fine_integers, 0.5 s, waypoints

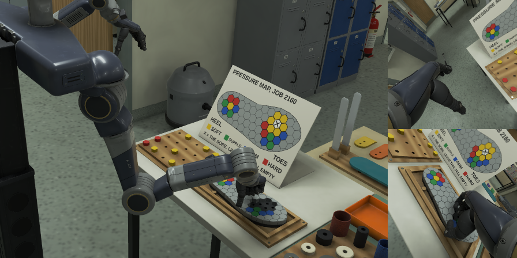R 447 -396 905, 0 0 -100, 89 46 0, 21, tips 17 22 106, 17 72 108, 6 43 74, -10 40 66, -21 40 59. L 473 250 1171, 0 0 -100, -100 0 0, 96, tips 15 12 123, 21 -106 124, 4 -106 125, -13 -107 122, -28 -104 102. Base. Camera -508 -1211 1846, 58 65 -49, 76 -64 6
44697,-39551,90480,16277,26861,-44,2111,1666,2159,10608,1663,7208,10827,648,4332,7438,-1024,4020,6582,-2122,3951,5943,47255,25010,117079,22207,-22194,-22,9600,1506,1199,12309,2109,-10567,12423,400,-10621,12530,-1253,-10690,12154,-2814,-10438,10222,0,0,0

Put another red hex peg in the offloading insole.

44223,-20310,90493,15189,27504,-58,2081,1616,2140,10622,1698,7159,10803,649,4333,7450,-1030,4010,6573,-2087,3957,5955,47280,25040,117038,22208,-22199,-11,9600,1506,1199,12309,2109,-10566,12423,400,-10620,12530,-1253,-10690,12154,-2814,-10437,10222,7,-6,3
